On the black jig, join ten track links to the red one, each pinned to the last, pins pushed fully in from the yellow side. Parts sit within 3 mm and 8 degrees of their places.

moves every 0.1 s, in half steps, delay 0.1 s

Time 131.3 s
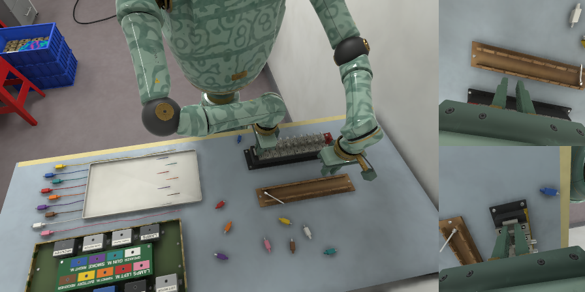C558 R534677358500600500480500598011e467605336 L584671332500600500402500483017e598613403

hold
R500498502
R500490500
R501470494
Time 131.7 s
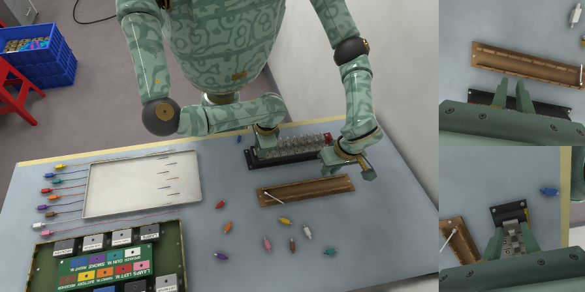C558 R534677358500600500480500598034e467605335 L584671332500600500402500483017e598613403

R507456479500494500500
R516460453500482502500
R523472434499462506500
R523486436498436508500
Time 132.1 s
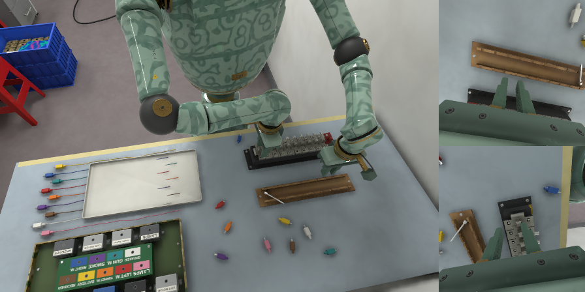C558 R536670353500600500474500596034e468600333 L584671332500600500402500483017e598613403

R518496445496416507500
R516500446494410507500
R517500449492410508500
R519500449492410506500e522478502
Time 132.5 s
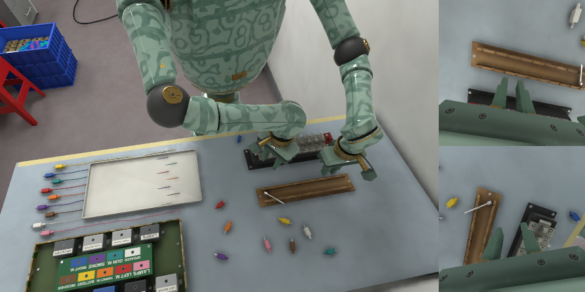C558 R541669338496600494420500560034e477589332 L584671332500600500402500483017e598613403

R520500447491408504500e516484500
R520500447489408503500e506484500
R519500449489410501500
R519502449492410500500
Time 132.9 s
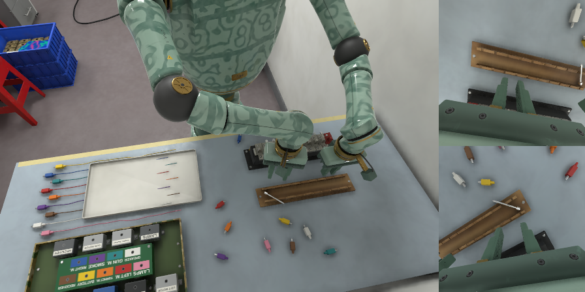C558 R546669327501599485400500495034e479586332 L584671332500600500402500483017e598613403

R521506450492410498500
R521516452491410496500
R519526459493422496500
R511538472495450497500
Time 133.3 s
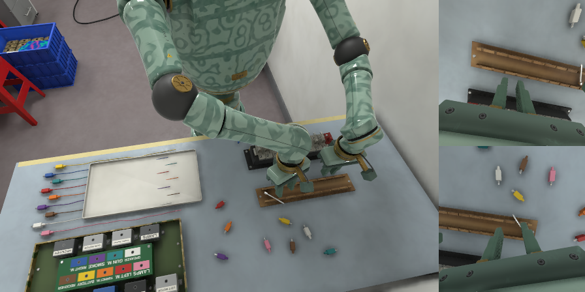C558 R551672316514598484425500434034e478587332 L584671332500600500402500483017e598613403

R505538487497476497500
R501520496498492500500
hold
hold
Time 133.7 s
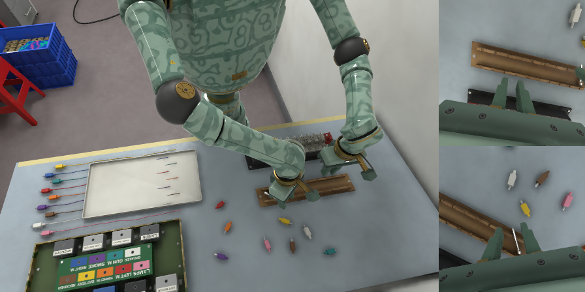C558 R552678313518597485437500422034e479590333 L584671332500600500402500483017e598613403

R500500502
hold
hold
R498508501500500500482
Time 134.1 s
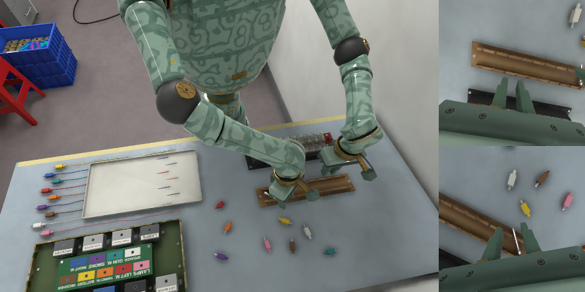C558 R552678313518597485437500422034e479591333 L584671332500600500402500483017e598613403

R498518501499500498500
R498520500
R498518500
R500516502
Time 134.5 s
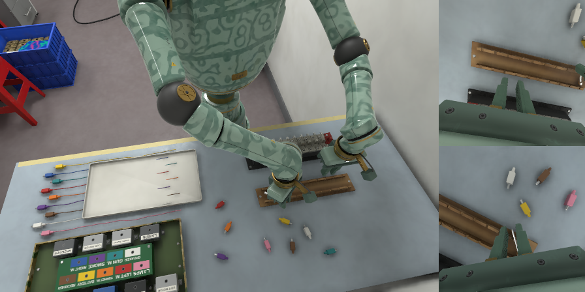C558 R552683313519597484437500422016e479593334 L584671332500600500402500483017e598613403

R500512502
R498506500
R498502500
hold
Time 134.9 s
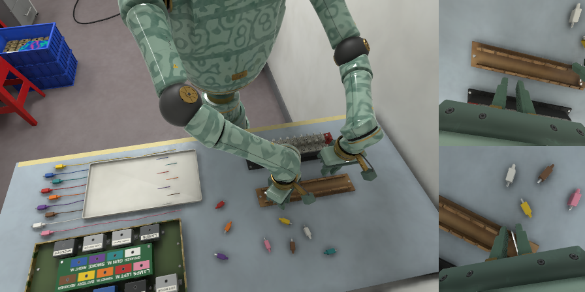C558 R552684313520597484437500422016e479595335 L584671332500600500402500483017e598613403

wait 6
R500498502500500500484
hold
hold
hold
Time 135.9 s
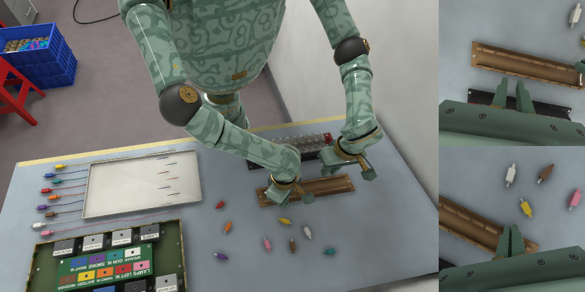C558 R552684313519597484437500422002e479595334 L584671332500600500402500483017e598613403

R498492501
R498478501500504500500
R494474500503516505500
R487480501508532508500
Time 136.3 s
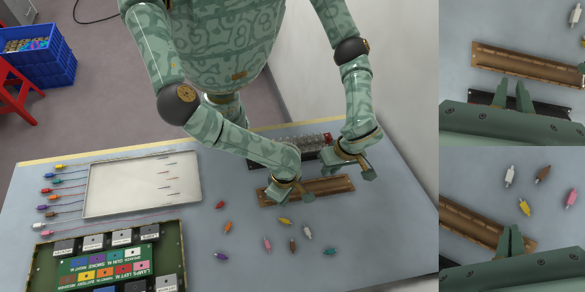C558 R551681313517597484433500426002e479592333 L584671332500600500402500483017e598613403

R481494501514542510500
R477504502516546510500
R475512502516546510500
R475512502515546508500
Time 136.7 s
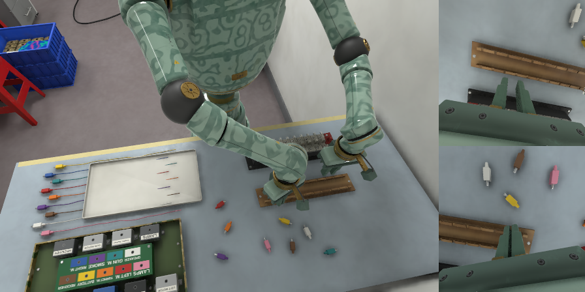C558 R546682313505600492412500452002e481593335 L584671332500600500402500483017e598613403

R477512502515544506500
R477514502516540504500
R481512501510528502500
R491504502504512501500
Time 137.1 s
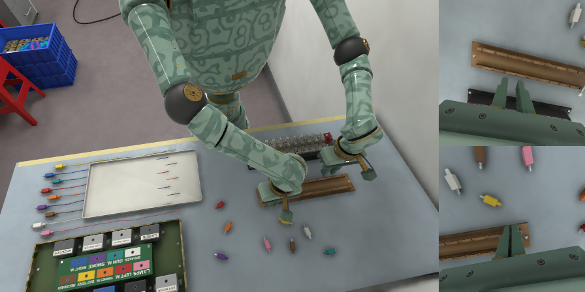C558 R541685313500600501402500479002e482595336 L584671332500600500402500483017e598613403

hold
R500498500
hold
R500498500500500500500
hold
R500502500
R500506500
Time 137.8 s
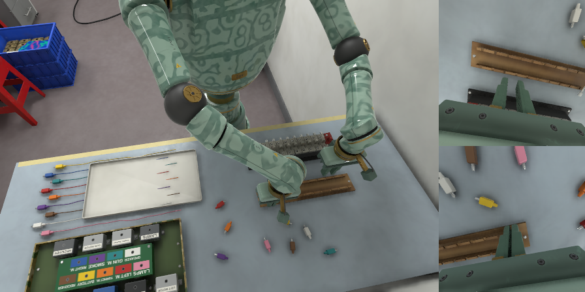C558 R541684313500600502402500480002e482596336 L584671332500600500402500483017e598613403

R500510500
R500510500
R500510500
R500508500
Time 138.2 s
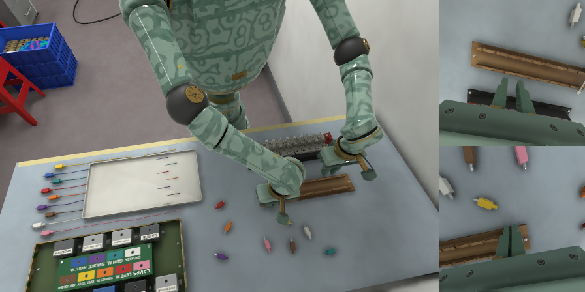C558 R541687313500600502402500480002e483597337 L584671332500600500402500483017e598613403

R500506502
hold
hold
hold
R500500500
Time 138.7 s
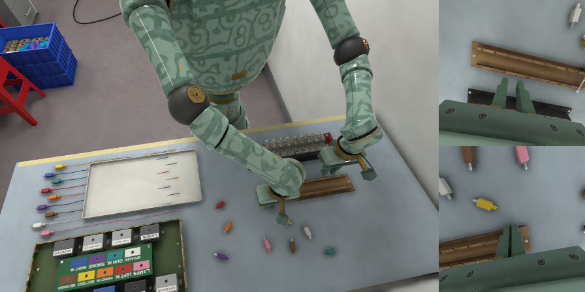C558 R541687313500600502402500480002e483597337 L584671332500600500402500483017e598613403

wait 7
R500500500500500500518
hold
hold
hold
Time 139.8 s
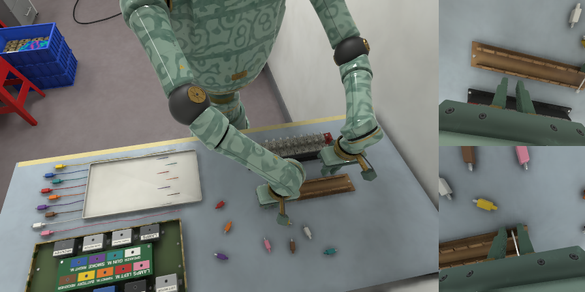C558 R541688313500600502402500480020e483598338 L584671332500600500402500483017e598613403

R500492502
R500474502
R494454500 L494498500
R476432498 L471498499
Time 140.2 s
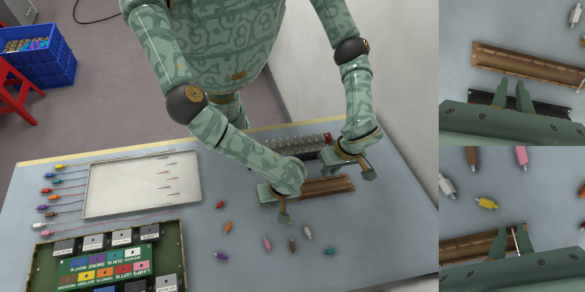C558 R541682313500600502402500480020e481594335 L584671332500600500402500483017e598613403

R450420493 L443498498
R415434486 L413498494
R387454481 L388498492
R381464482 L376496493
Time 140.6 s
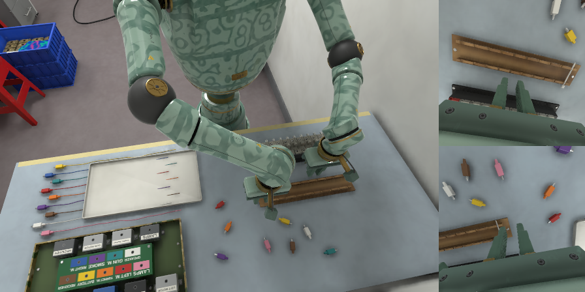C558 R524668310500600501402500480020e461582326 L566671331500600500401500483017e590614399

R389468482 L376500493
R415474486 L380514494
R442482493 L392530493
R470492496 L431554497
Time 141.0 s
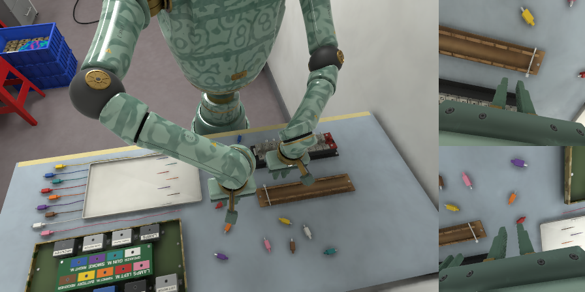C558 R506663306500600501402500480020e443576326 L540674329500600500402500483017e573614393

L469570500
L492560500
L500540500
L502518500
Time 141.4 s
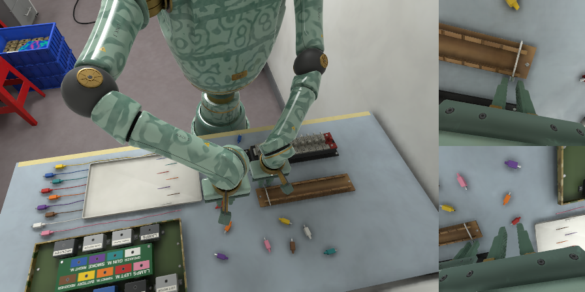C558 R504662306500600502402500480020e442576326 L536686329500600500402500483017e566615393

hold
L502500500
hold
hold
L500500500500500498483
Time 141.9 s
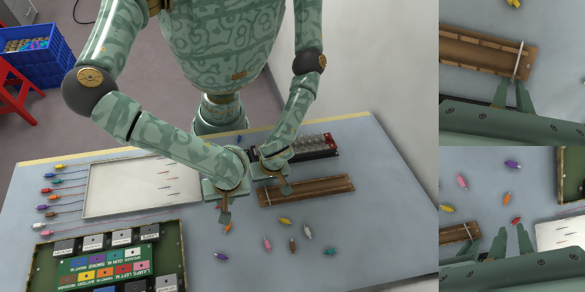C558 R504662306499600502402500480020e442576326 L536687329500600500401500483017e566616393

hold
L500498502
L500498502
hold
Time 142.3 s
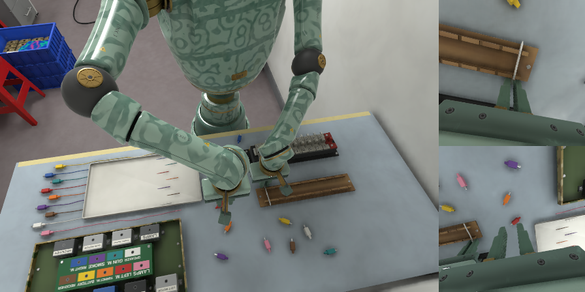C558 R504662306499600502402500480020e442576326 L536687329501600500402501483008e565616393

L500488500
L500472500
L501450504
L499426510
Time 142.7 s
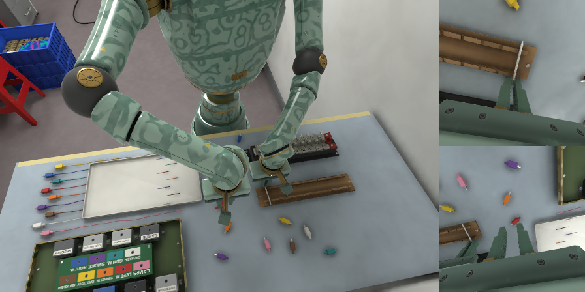C558 R504663306500600502402500480020e442576326 L536683329501600500402501483008e568616393

L496430538
L495454577
L494480606
L493494616502500500500
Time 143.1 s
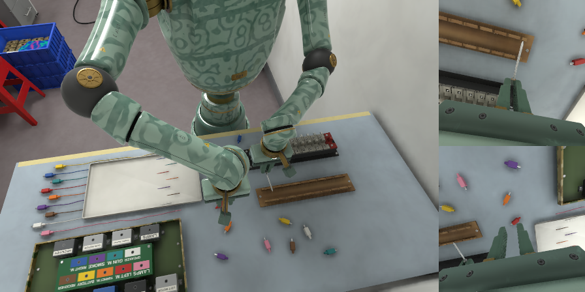C558 R504663306500600502402500480020e442576326 L535671340500600499402500483008e579621401

L492502620
L492504620
L490506619
L491512617502500499500
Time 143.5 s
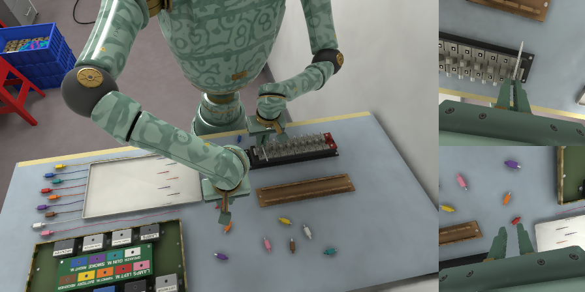C558 R504663306500600502402500480020e442576326 L534671365500600499402500483008e590628413

L491524599
L490536572
L492540541
L498536516
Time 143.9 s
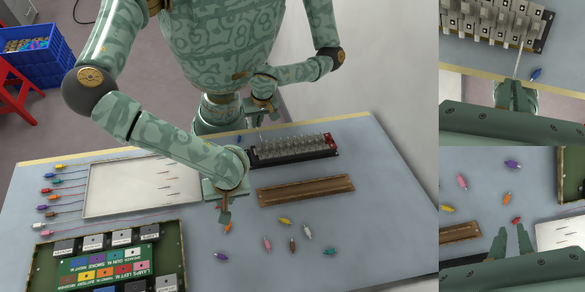C558 R504662306500600502402500480020e442576326 L532676384500600500402500483008e593632422

L501522502
L500508500
hold
hold
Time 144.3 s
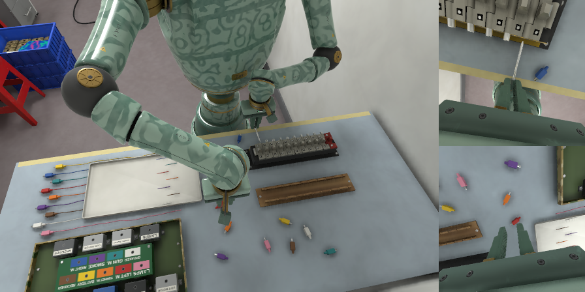C558 R504662306499600502402500480020e442576326 L532680385500600500402500483008e592633424

L498500500500502500500
hold
L499500498500502500500
L501500494
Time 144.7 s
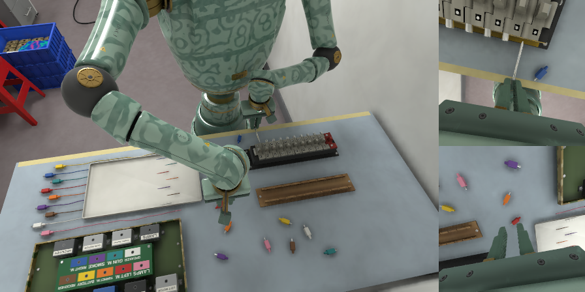C558 R504662306499600502402500480020e442576326 L531681384500600500401500484008e592633423

L502498492
L502498492
hold
hold
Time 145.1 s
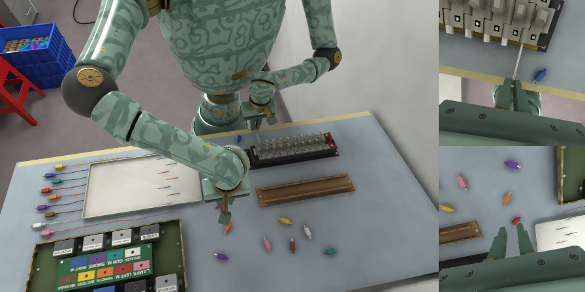C558 R504662306499600502402500480020e442576326 L532681383500600500401500484008e592633423

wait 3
L500500502e495506505
hold
hold
L500500500
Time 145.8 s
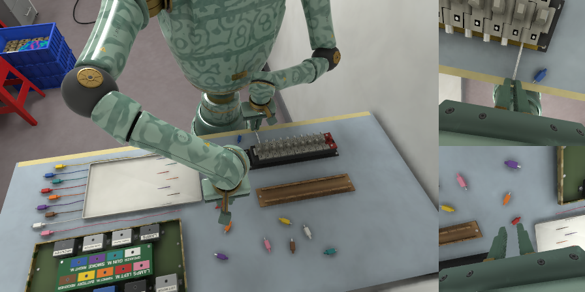C558 R504662306499600502402500480020e442576326 L532681383500600500401500484008e591633423

hold
L500500498
L502498484
L506498468
L506498460
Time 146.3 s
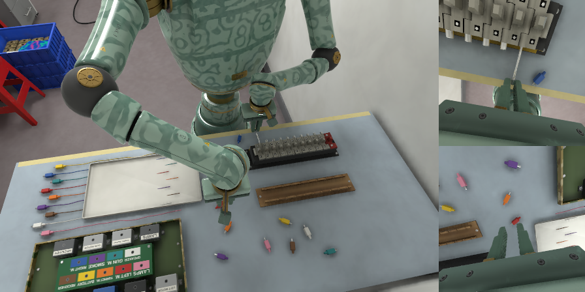C558 R504662306499600502402500480020e442576326 L532681379501600500401501484008e591633421

L507498458
L508498461
L507498463
L505500472
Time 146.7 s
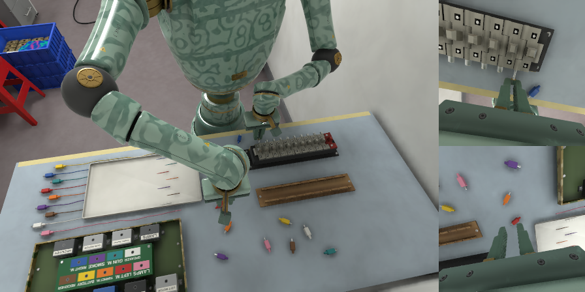C558 R504662306499600502402500480020e442576326 L534681372500600500401501484008e590631418

L503500482
hold
hold
hold
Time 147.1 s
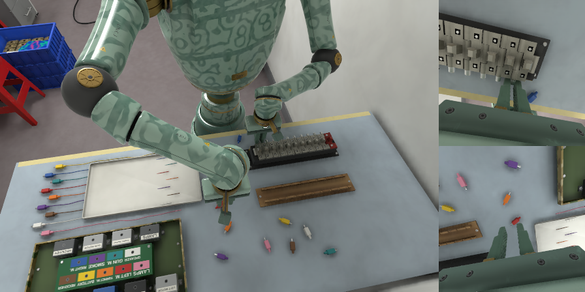C558 R504662306499600502402500480020e442576326 L534681368501600500401501484008e589630416

L500500500500500500510
L500500500500500500509
hold
hold
L500486502
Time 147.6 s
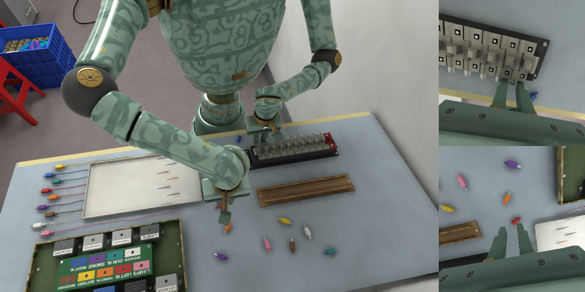C558 R504662306499600502402500480020e442576326 L534681368501600500401501484017e589630416

L499466504
L511442507
L532418512500498500500e545466487
L553410518
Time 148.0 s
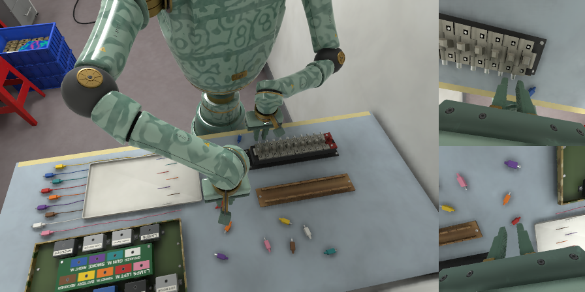C558 R504662306500600502402500480020e442576326 L536671369500600500401500484017e594625413

L571414520
L571428520
L556450516502498500500
L534468511
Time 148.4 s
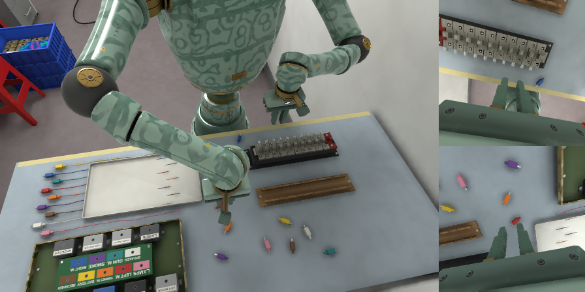C558 R504662306499600502402500480020e442576326 L549656373500600499401500483017e607616413

hold
hold
L500500500
hold
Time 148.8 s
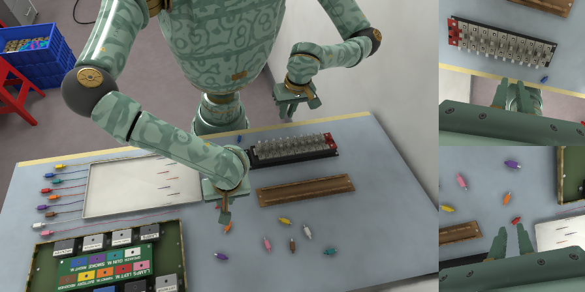C558 R504663306499600502402500480020e442576326 L553652374500600500402500482017e611613414

hold
hold
hold
hold
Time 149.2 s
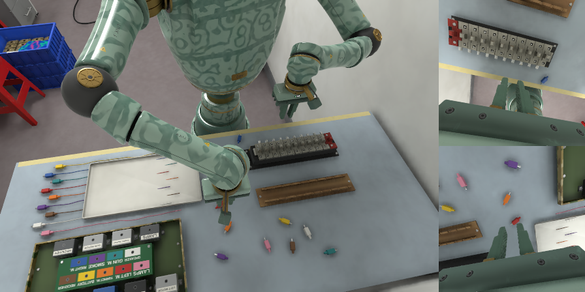C558 R504662306499600502402500480020e442576326 L553652374500600500402500482017e611612414

hold
hold
hold
hold
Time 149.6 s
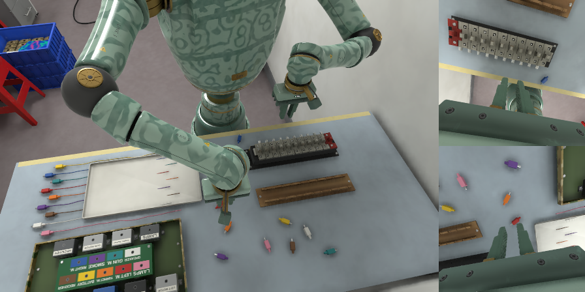C558 R504662306499600502402500480020e442576326 L553652374500600500402500482017e611612414

done
